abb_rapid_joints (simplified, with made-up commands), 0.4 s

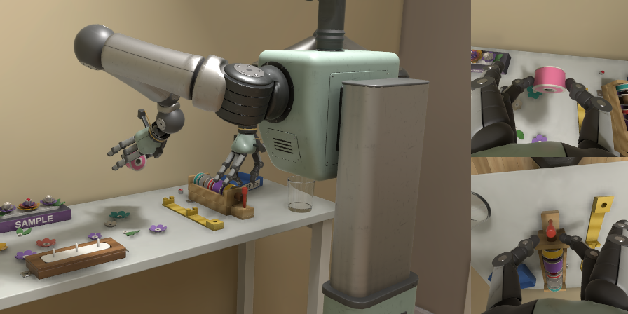R joints 110 25 -118 115 -65 9 87, 459 -107 123, 0 0 -100, 0 100 0, 32, tips 0 -26 145, 23 99 132, 0 24 147, -23 99 132. L joints 110 37 -124 119 -49 -48 -108, 644 169 193, 80 0 -60, 0 -100 1, 49, tips 0 35 145, 23 -78 145, 0 -32 146, -23 -78 145. Torso joints 830. Base. Camera -819 980 585, 75 -62 -23, -63 -78 3
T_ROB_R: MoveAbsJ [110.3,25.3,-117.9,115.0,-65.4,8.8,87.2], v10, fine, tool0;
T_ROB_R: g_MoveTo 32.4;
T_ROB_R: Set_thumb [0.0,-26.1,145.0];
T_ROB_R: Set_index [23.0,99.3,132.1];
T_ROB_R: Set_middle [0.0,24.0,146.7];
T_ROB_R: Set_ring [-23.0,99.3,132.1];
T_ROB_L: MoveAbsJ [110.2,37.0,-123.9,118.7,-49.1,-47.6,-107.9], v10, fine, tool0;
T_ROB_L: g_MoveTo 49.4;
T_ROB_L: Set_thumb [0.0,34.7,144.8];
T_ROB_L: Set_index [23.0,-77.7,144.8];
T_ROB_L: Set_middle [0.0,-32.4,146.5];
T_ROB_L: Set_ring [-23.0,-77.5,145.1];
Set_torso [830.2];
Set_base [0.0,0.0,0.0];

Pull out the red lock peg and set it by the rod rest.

T_ROB_R: MoveAbsJ [107.8,24.4,-120.0,113.8,-63.2,5.9,86.6], v80, fine, tool0;
T_ROB_R: g_MoveTo 27.4;
T_ROB_R: Set_thumb [0.0,-22.6,145.0];
T_ROB_R: Set_index [23.0,102.8,128.8];
T_ROB_R: Set_middle [0.0,20.5,146.7];
T_ROB_R: Set_ring [-23.0,102.8,128.8];
T_ROB_L: MoveAbsJ [110.2,37.0,-123.9,118.8,-49.2,-47.6,-107.9], v10, fine, tool0;
T_ROB_L: g_MoveTo 34.9;
T_ROB_L: Set_thumb [0.0,20.6,142.0];
T_ROB_L: Set_index [23.0,-78.4,144.8];
T_ROB_L: Set_middle [0.0,-12.0,141.6];
T_ROB_L: Set_ring [-23.0,-78.4,145.1];
Set_base [-0.2,-0.1,0.0];
